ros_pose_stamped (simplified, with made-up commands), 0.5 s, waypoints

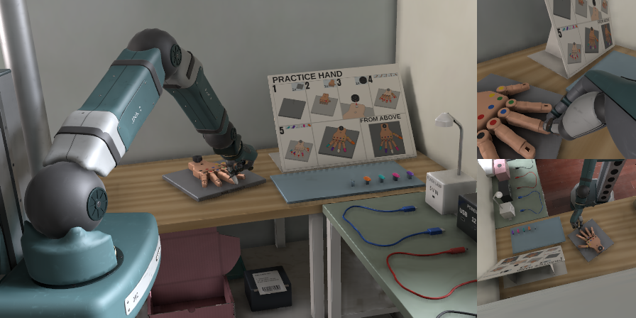R 212 726 50, -36 45 -82, 79 61 -2, 0, tips 15 38 124, 17 52 126, 6 43 74. Base. Camera 411 -735 591, -12 94 -32, 99 11 -6
pose: {position: {x: 0.2122, y: 0.7264, z: 0.0500}, orientation: {x: -0.424, y: -0.854, z: -0.125, w: 0.274}}
gripper: {position: 0.0000}
thumb: {thumb_x: 0.0148, thumb_y: 0.0377, thumb_z: 0.1244}
index: {index_x: 0.0166, index_y: 0.0517, index_z: 0.1256}
middle: {middle_x: 0.0064, middle_y: 0.0432, middle_z: 0.0743}
base: {forward: 0.0000, left: 0.0000, turn_left: 0.000}

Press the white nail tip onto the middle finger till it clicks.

pose: {position: {x: 0.2111, y: 0.7277, z: 0.0494}, orientation: {x: -0.425, y: -0.856, z: -0.123, w: 0.268}}
gripper: {position: 0.0004}
thumb: {thumb_x: 0.0150, thumb_y: 0.0382, thumb_z: 0.1242}
index: {index_x: 0.0159, index_y: 0.0564, index_z: 0.1259}
middle: {middle_x: 0.0065, middle_y: 0.0432, middle_z: 0.0744}
base: {forward: -0.0002, left: 0.0000, turn_left: 0.000}
